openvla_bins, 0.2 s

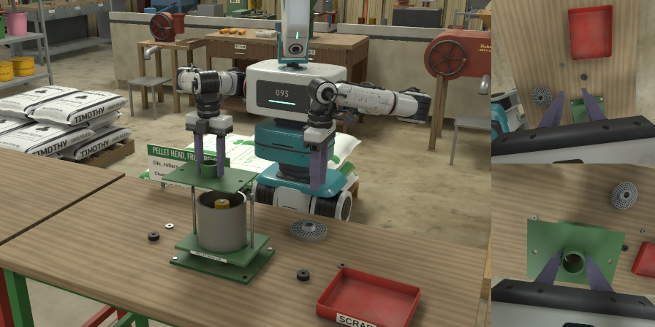R -102 19 1574, 1 93 37, 89 16 -42, 56. L 199 53 1493, 1 93 37, -45 33 -83, 44. Base. Camera 879, -1 -93 -37

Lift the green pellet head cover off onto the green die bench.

97 116 145 128 128 128 91 128 128 128 128 128 128 88 128 128 128
